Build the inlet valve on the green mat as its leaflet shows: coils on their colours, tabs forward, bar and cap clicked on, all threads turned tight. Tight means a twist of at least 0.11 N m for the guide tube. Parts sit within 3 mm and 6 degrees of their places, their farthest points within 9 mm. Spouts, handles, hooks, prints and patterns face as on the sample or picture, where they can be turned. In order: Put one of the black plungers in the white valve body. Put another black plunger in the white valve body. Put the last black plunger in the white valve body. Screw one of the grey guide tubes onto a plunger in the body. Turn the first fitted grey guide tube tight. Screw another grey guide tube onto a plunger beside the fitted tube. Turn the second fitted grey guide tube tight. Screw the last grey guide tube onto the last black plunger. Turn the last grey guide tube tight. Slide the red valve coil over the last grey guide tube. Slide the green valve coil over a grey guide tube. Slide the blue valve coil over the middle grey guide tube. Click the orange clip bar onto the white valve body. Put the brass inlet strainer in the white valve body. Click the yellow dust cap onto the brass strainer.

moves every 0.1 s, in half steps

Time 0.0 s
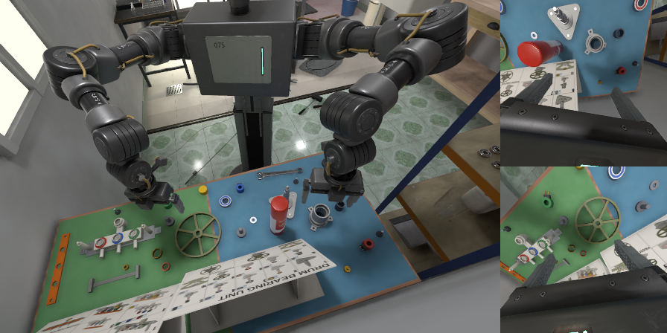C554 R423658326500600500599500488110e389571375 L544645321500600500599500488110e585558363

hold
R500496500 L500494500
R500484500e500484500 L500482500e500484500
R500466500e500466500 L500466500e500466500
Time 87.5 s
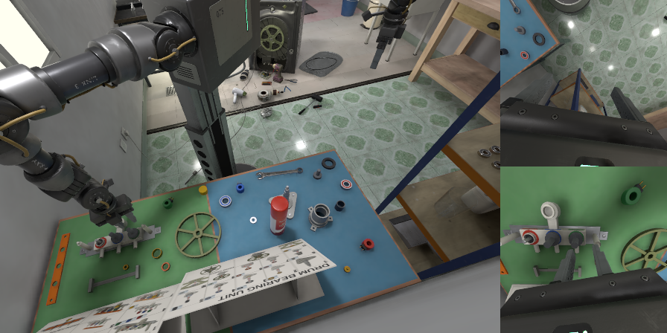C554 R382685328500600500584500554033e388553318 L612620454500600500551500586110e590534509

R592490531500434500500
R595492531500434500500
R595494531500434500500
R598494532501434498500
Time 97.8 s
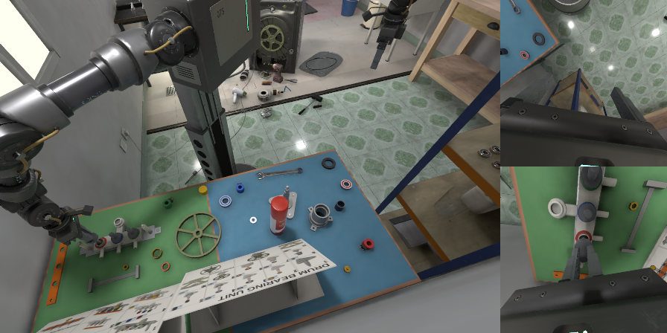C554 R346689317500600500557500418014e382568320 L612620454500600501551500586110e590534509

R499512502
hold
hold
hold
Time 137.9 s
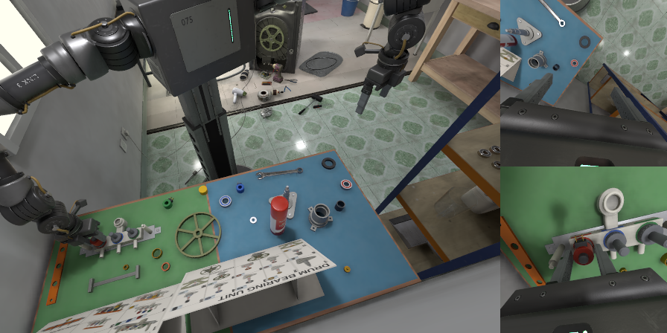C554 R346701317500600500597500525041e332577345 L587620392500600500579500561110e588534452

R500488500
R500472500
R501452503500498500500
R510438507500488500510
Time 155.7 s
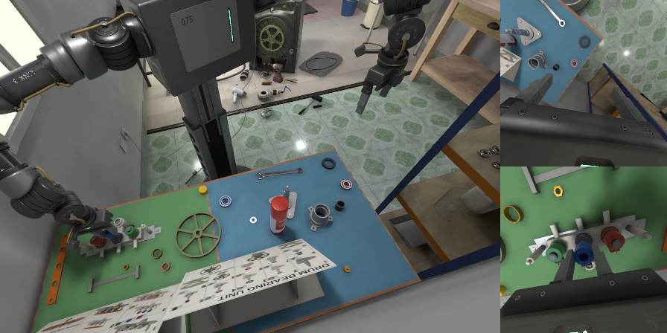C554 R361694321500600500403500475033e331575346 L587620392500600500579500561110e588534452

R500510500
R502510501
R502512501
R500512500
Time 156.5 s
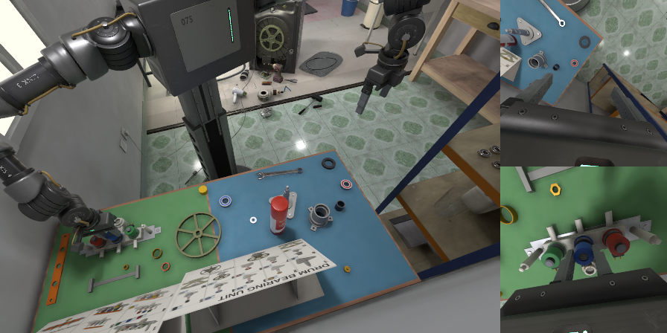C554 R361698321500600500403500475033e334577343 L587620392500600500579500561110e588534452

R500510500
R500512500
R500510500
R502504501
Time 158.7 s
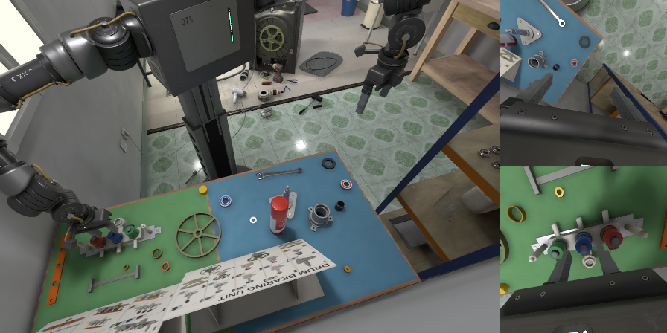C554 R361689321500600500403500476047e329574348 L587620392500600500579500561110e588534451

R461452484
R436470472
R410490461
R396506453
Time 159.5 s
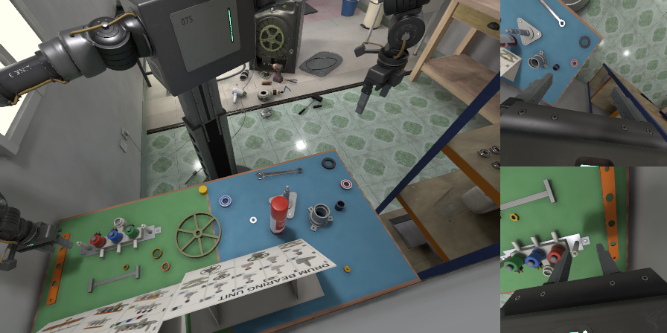C554 R325687305501600501403501475047e328573349 L587620392500600500579500561110e588534452

R409548458
R431550468
R459546483
R480536494
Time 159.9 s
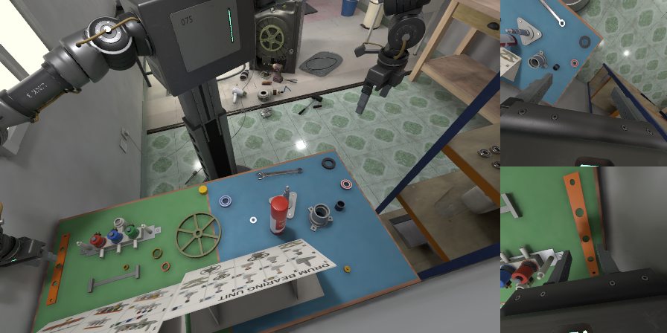C554 R310697298501600501403501474047e337584340 L587620392500600500579500561110e588534452

R494522499
R497510501
hold
R500502500
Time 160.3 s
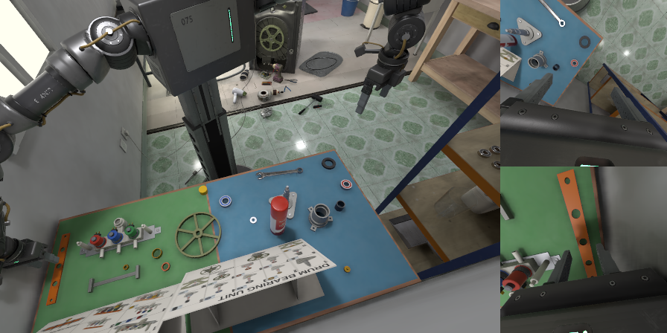C554 R309700298500600500403500475047e339588340 L587620392500600500579500561110e588534452

hold
hold
hold
R501504503
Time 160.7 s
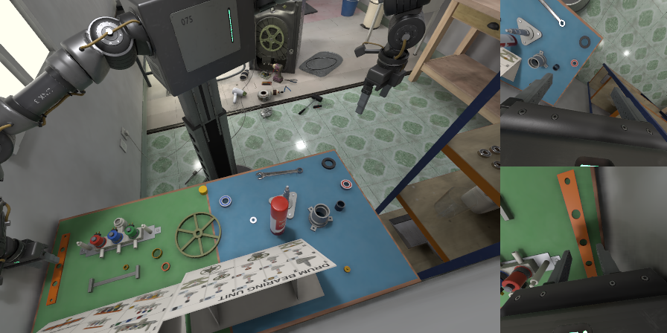C554 R309700298500600500403500475047e339588340 L587620392500600500579500561110e588534451

R502510501
R500520500
R500530500
R502538501500498500500
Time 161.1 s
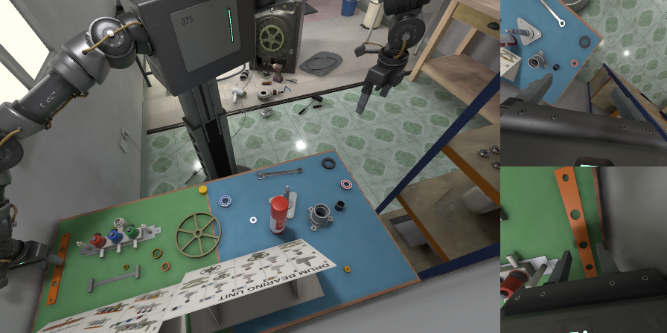C554 R309705298500600500403500475047e341592339 L587620392500600500579500561110e588534452

R502540501
R502534501
R500526500
R500514500
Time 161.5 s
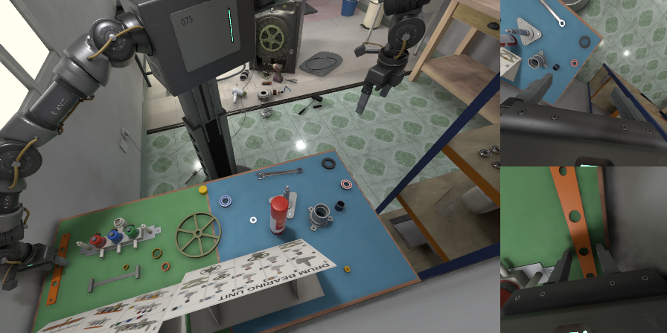C554 R310712298500600500403500474047e344601340 L587620392500600500579500561110e588534452

R499506502
hold
hold
R500500500500500500460
R500500500500500500460
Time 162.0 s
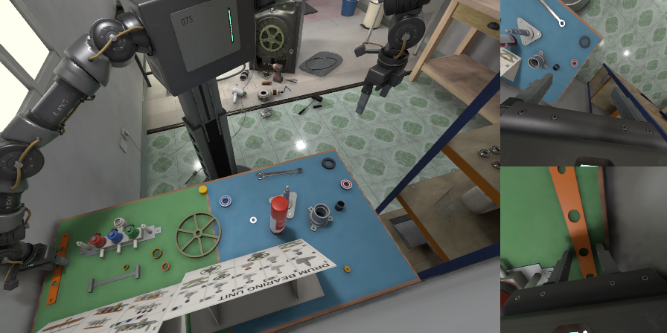C554 R309712298500600500403500474046e344602340 L587620392500600500579500561110e588534452

R500500500500500500460
R500498500500500500469
hold
hold
R500500500
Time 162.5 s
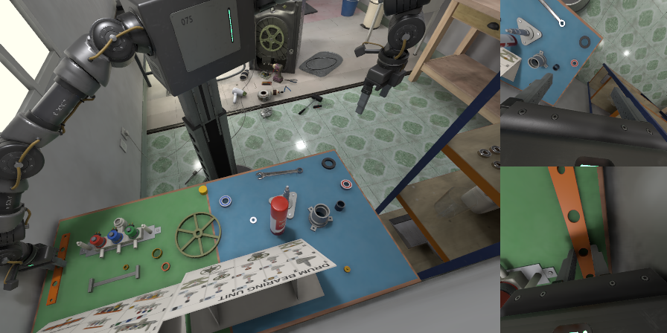C554 R309712298500600500403500474028e344602340 L587620392500600500579500561110e588534452

hold
hold
R500492500
R503482499500498500500
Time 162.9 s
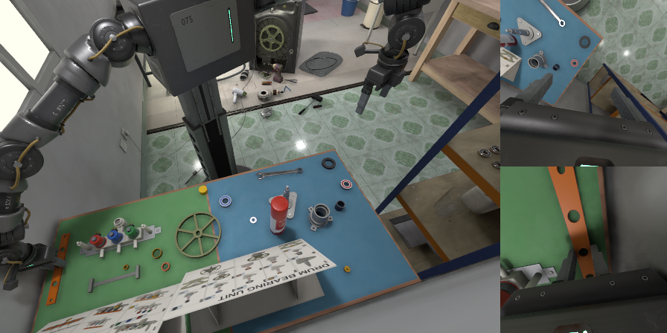C554 R309712298500600500403500474028e344602340 L587620392500600500579500561110e588534452

R512470495500492500500
R526460494500484500500
R546454491500470500500
R562452490500458500500
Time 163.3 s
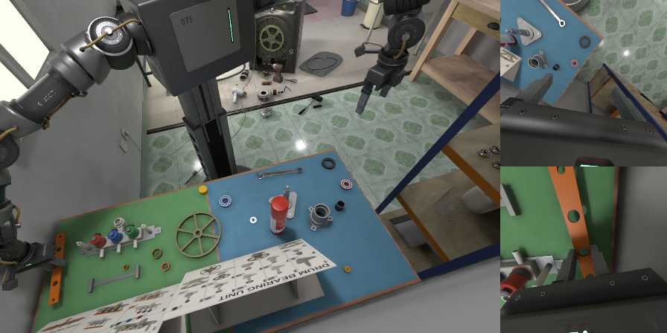C554 R316704296500600500409500459028e342590338 L587620392500600500579500561110e588534451

R574454492500450500500
R579456497502444501500
R582458503503440499500
R583460511501436498500
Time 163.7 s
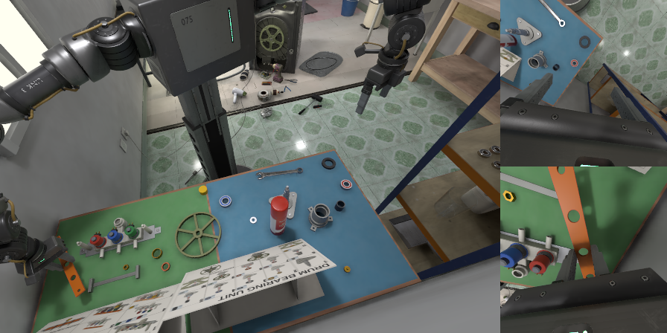C554 R333694296500600500433500426028e338579339 L587620392500600500579500561110e588534451

R578466524500436500500
R575470534500434500500
R572474543501434498500
R566478551501434498500
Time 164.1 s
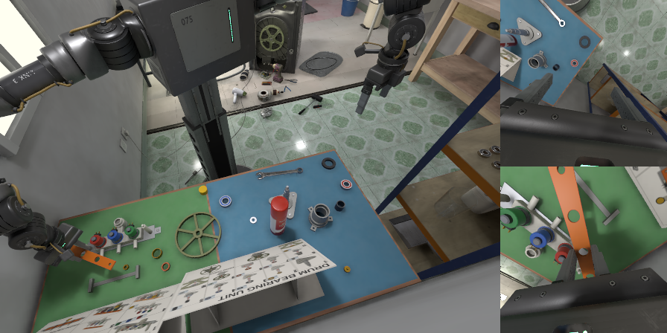C554 R348688304500600500475500403028e333575344 L587620392500600500579500561110e588534451

R561484560500436500500
R554490565500440500500
R543500564503448499500
R533508556501458498500
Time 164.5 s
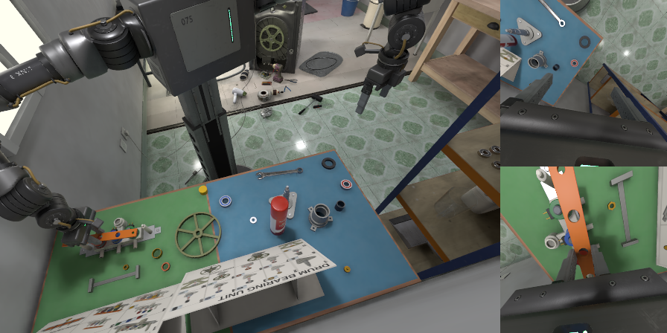C554 R359687316500600500516500401028e329573348 L587620392500600500579500561110e588534451

R520516538500472500500
R510522524500484500500
R506518510
R501510503
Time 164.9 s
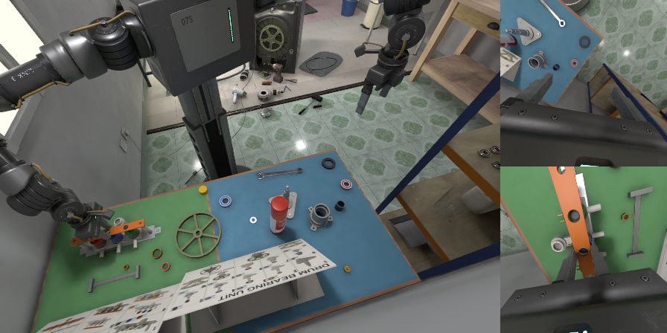C554 R361691321500600500526500403028e330574347 L587620392500600500579500561110e588534452

R500504500
hold
hold
hold
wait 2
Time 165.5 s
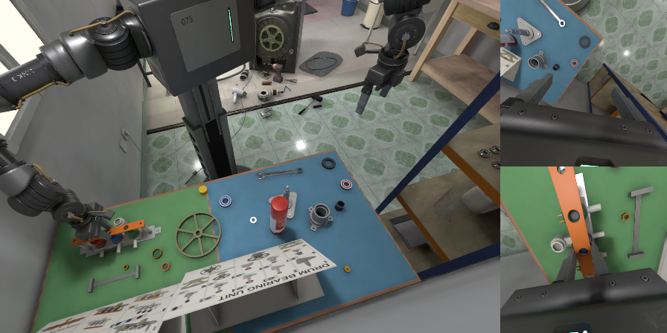C554 R361691321500600500526500403028e330574347 L587620392500600500579500561110e588534452

R501502498
R501504498
R500508500
R500510500
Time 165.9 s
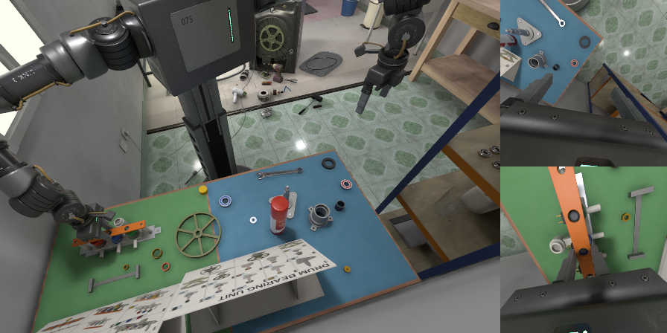C554 R361693321500600500526500403028e331575346 L587620392500600500579500561110e588534452

R499512502
R499510502
R500512500
R500508500
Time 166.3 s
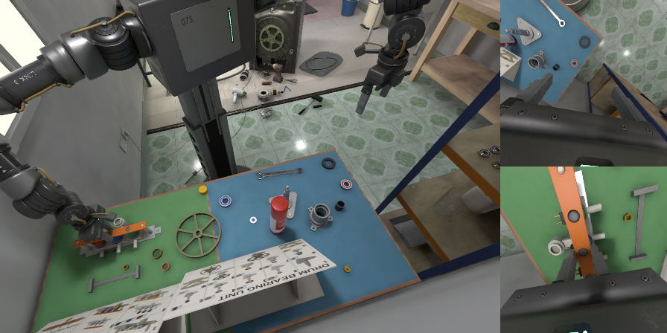C554 R361695321500600500526500403028e332576345 L587620392500600500579500561110e588534452

hold
hold
R502504501
R502506501
R502508501
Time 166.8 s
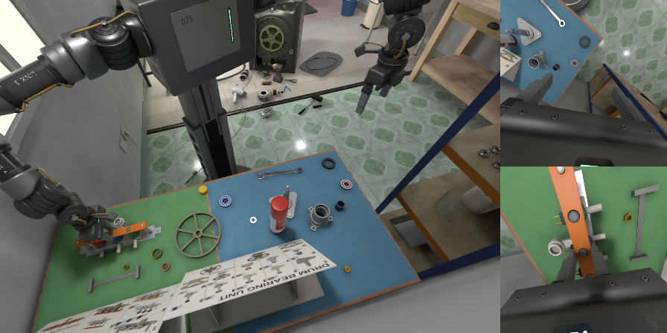C554 R361695321500600499526500403028e332576345 L587620393500600500579500561110e588534451

R500512500
R500514500
R500518500
R502516501
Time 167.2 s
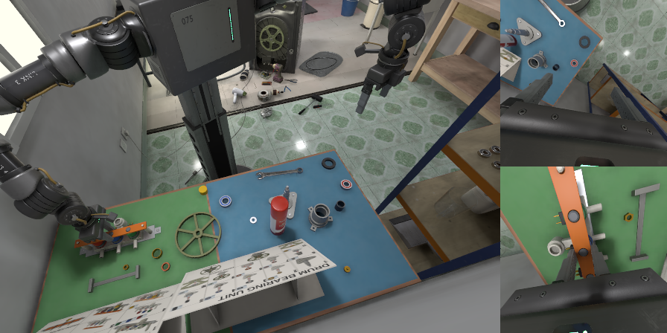C554 R361695321500600499526499403028e332576344 L588620393500600500579500561110e588534451

hold
R502516501503500499500
hold
hold
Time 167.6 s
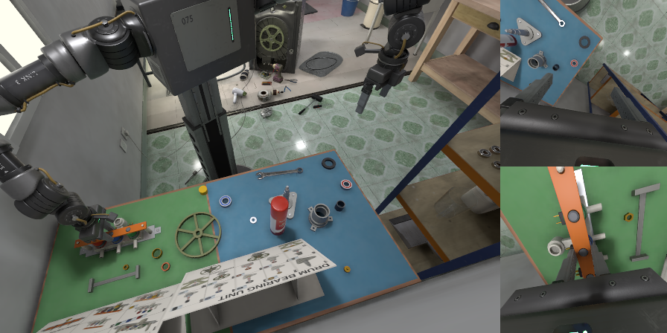C554 R361695321500600499525500403028e332576344 L588620393500600500579500561110e588534451

R502508501
R502502501
R502498501
R502496501
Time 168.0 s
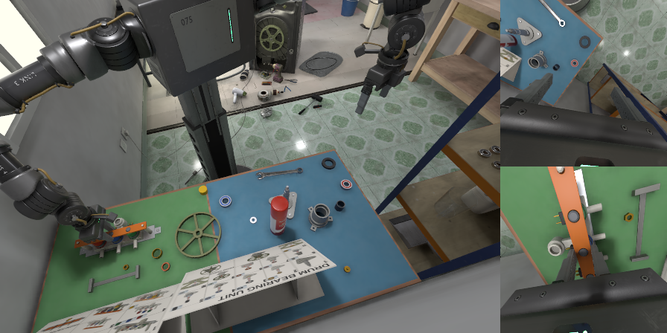C554 R361695321500600500526500403028e332576345 L587620392500600500579499561110e588534452

hold
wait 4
R502498501500500500510
R502498501500500500508
hold
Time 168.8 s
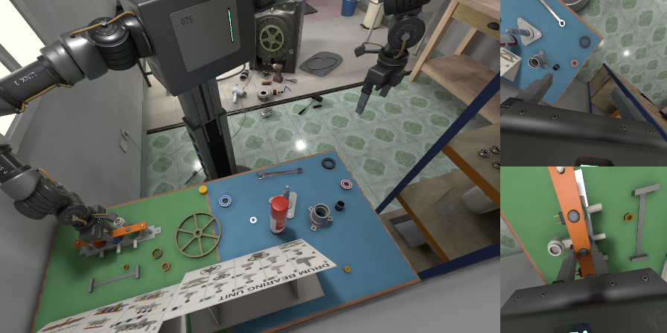C554 R361695321500600500526500403028e332576345 L587620392500600500579500561110e588534452

hold
hold
hold
hold
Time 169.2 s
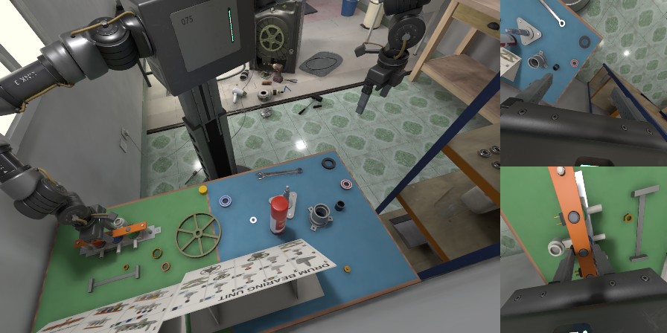C554 R361695321500600500526500403036e332576345 L588620392500600500579500561110e588534452

R500494500
R502484501
R515468501
R536456501500500500489
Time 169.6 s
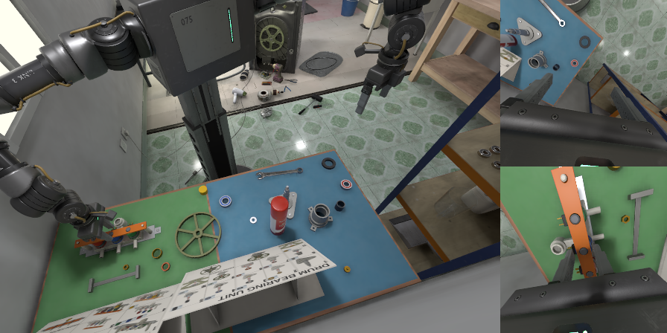C554 R363691321500600500526500403036e331575346 L587620392500600500579500561110e588534451

R562448499500502500500
R587444499500504500500
R606446498502506501500
R615452498502506501500
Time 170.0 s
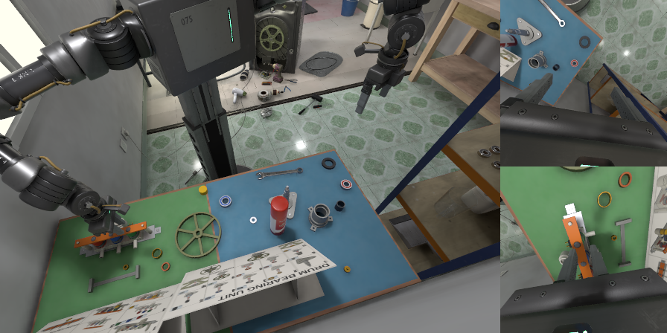C554 R381679321500600500522500403025e334575342 L587620392500600500579500561110e588534451

R619456498500506500500
R624456498500506500500e581498430
R623460500500506500500e592494429
R619462498500506500500
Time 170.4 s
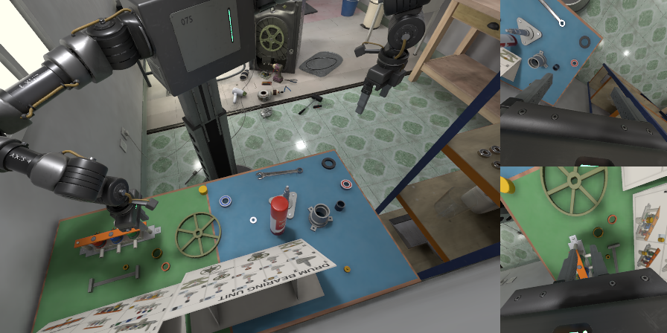C554 R406671320500600499518500402025e350575328 L587620392500600500579500561110e588534451

R606468500
R591474499502504501500
R566482499
R546488500501502498500
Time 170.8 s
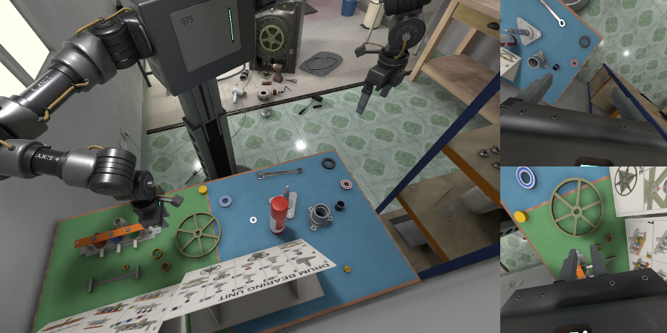C554 R424666320499600500516500401025e367574319 L588620392500600500579500561110e588534451

R524492502
R511496501
hold
hold
hold
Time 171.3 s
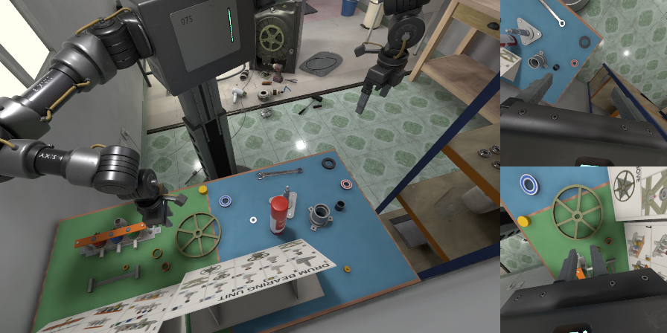C554 R426665320500600500516500401025e370574318 L587620392500600500579500561110e588534451

B503500504
B510500516
B521501533
R508502498 L507504499 B531501548
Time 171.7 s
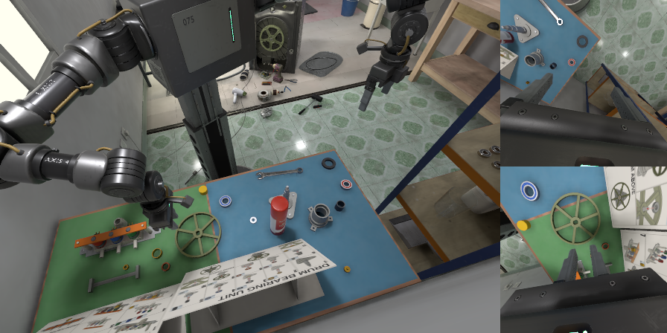C554 R434665317501600500520500402025e379574312 L592619396501600500576499564110e591534455

R514502494 B539502559
B544503567
R507500499 L508504502 B546503571
B543503565
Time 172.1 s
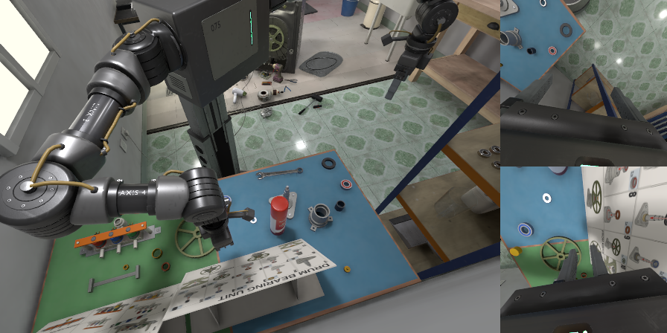C554 R476666303500600501539501408025e421574289 L615620412500600501563500578110e601534470

L494496506 B539502558
B531502547
B521501532
R493498501 L494496499 B510500516
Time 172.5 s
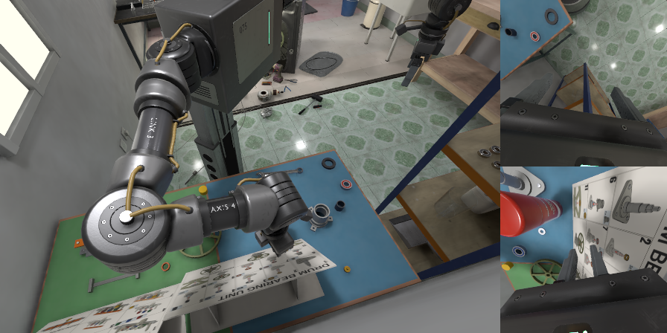C554 R508665300500600501552501414025e456574277 L630620428500600500551500586110e607534483

R489498499 L493496496
hold
hold
hold
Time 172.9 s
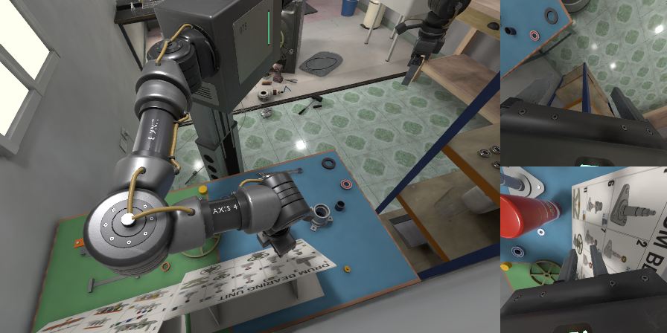C554 R506665299500600500552500414025e456574277 L629619427500600500551500586110e607534482

hold
R508492502
R511484506e512484499
R527482517500502500500e540478501
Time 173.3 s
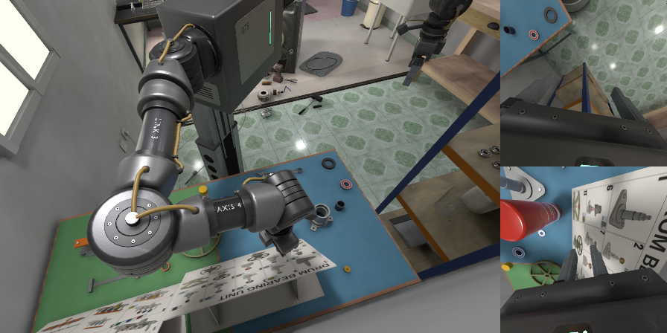C554 R509664300500600500552500414025e457572277 L630620427500600500550500586110e607534482

R548488528e568482505
R581500535500504500500
R606514534500504500500
R622530527499506502500
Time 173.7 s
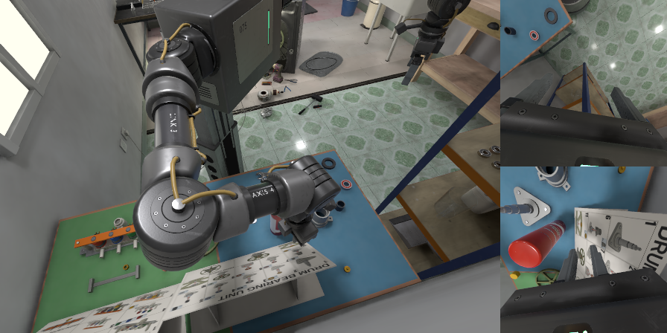C554 R523663306500600500550500413025e475571279 L629620428500600500551500586110e607534482

R628542512500506500500
R621550490500506500500 L498498499
R615556471498506499500
R609560454498506499500 L496498498
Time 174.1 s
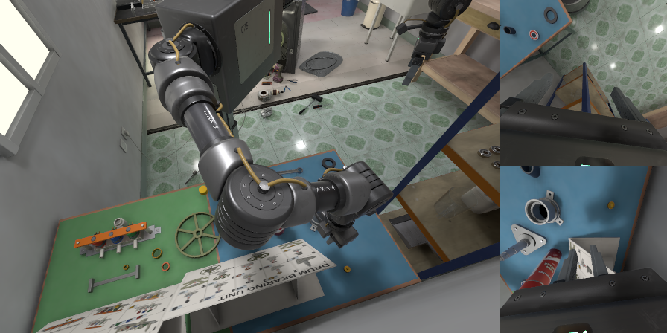C554 R549673305499600500546501411025e498578288 L630620427500600500551500586110e607534482

R601564443499506497500
R584564441
R564564444498504499500
R539566462498502499500 L499500502
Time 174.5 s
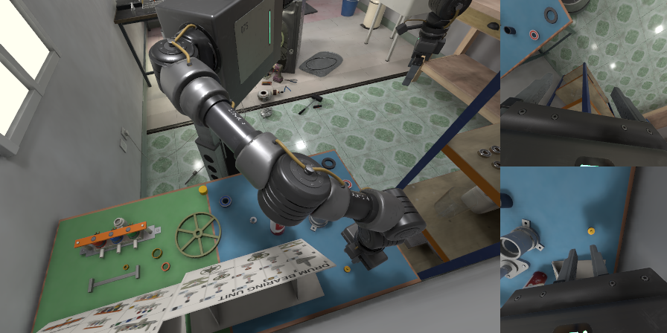C554 R567687294499600501543501409025e514587301 L630620427500600500551500586110e607534482

R518568480
R503560490 L497498501
R497546494 L498498499
R497528496
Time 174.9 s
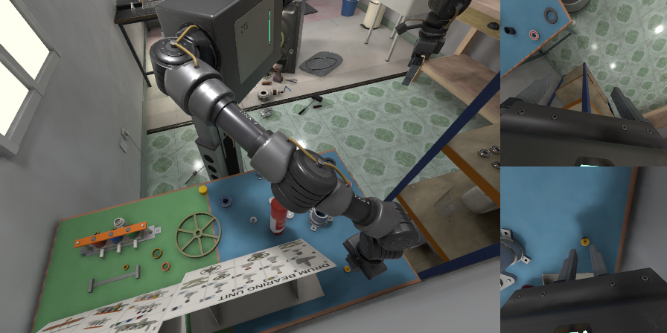C554 R569699292499600500542501409025e520597310 L629620427500600500551500586110e607534482

R499514497
R500504500
hold
L499500502
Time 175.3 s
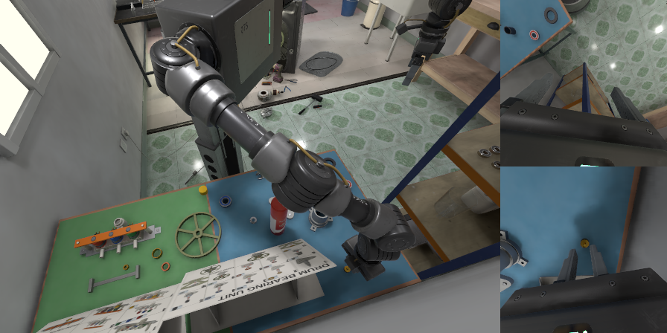C554 R569701292500600500542500409025e520598311 L630620427500600500551500586110e607534482

R500500500
R498500499
hold
hold
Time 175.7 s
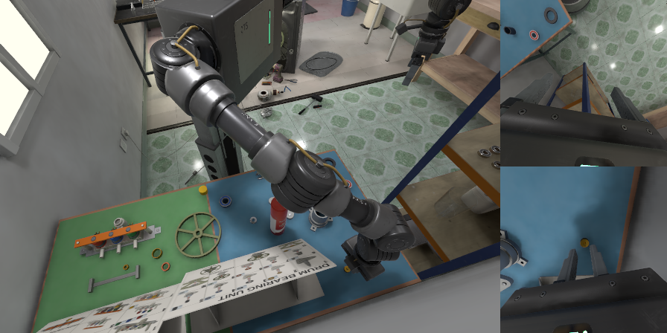C554 R569701291500600500542500409025e520598310 L630620427500600500551500586110e607534482

R500504500
R501512498
R499526497
R499534497
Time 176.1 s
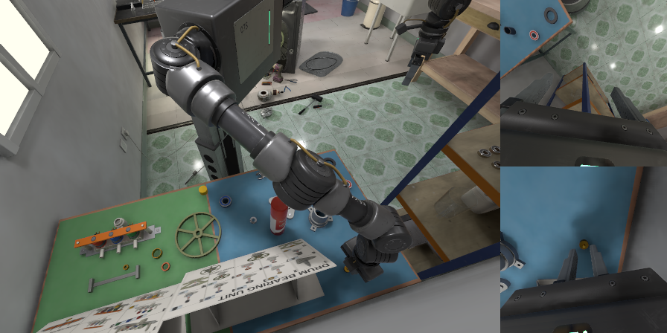C554 R569704291500600500542500409025e521601313 L629620427500600500551500586110e607534482

R498534499
R499528497
R501518498
R500508500
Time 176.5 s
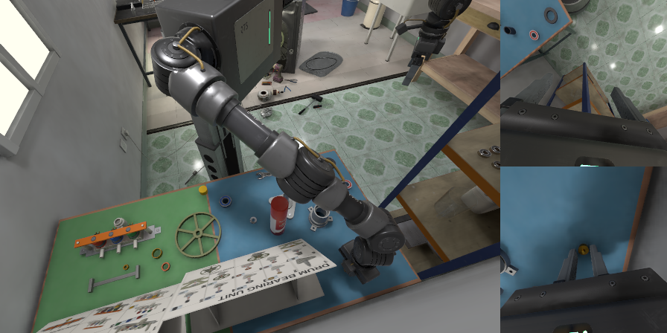C554 R569709291500600500542500409025e524607320 L630620427500600500551500586110e607534482

R500502500
hold
hold
R500500500500500500475
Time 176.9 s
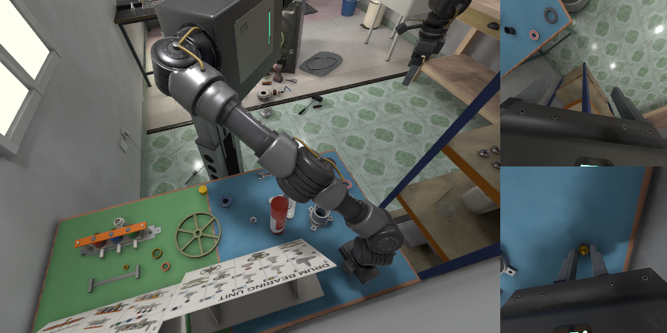C554 R569710291500600500542500409025e524608320 L629620427500600500551500586110e607534482

hold
hold
hold
hold
hold
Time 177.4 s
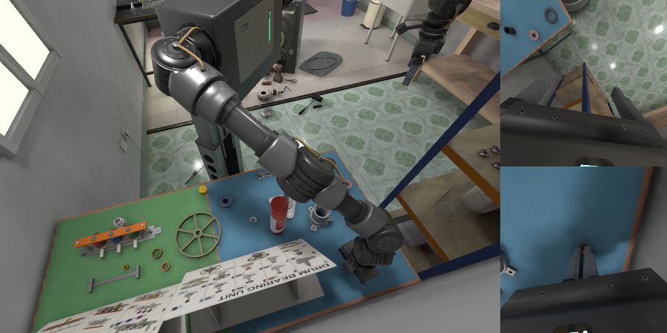C554 R569710291500600500542500409005e524608321 L629620427500600500551500586110e607534482

R500492500
R500482500
R498464499
R497446501
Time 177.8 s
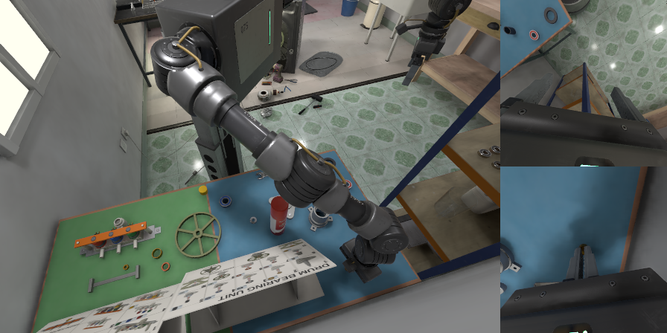C554 R569705291500600500542500409005e522604316 L630620428500600500551500586110e607534482

R495424504500502500500
R487410511 L498498499
R470404527
R451408544502504501500
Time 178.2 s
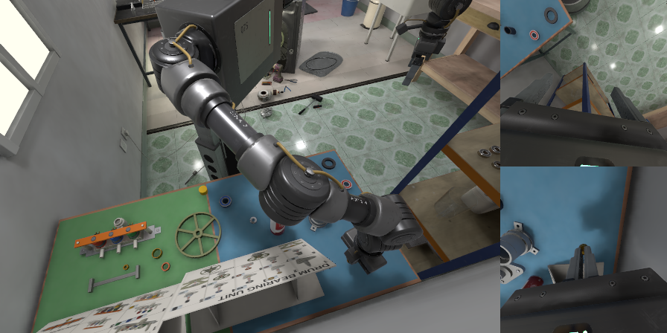C554 R565686295500600499542499409005e513589300 L630620427500600500551500586110e607534482

R432416554502506501500
R415428557502506501500
R403442550502506501500
R392452540501508503500e422462456
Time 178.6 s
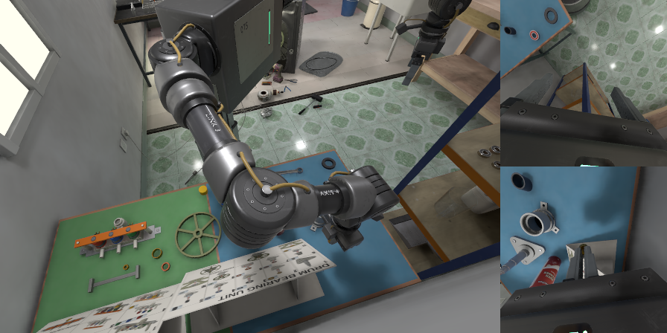C554 R548672305501600499537499407005e497580288 L629620427500600500551500586110e607534482

R382466525501508503500e415464459
R379476510501508503500e409464462 L500500500
R378490494504508502500e400472467
R383500478504508502500e394484473
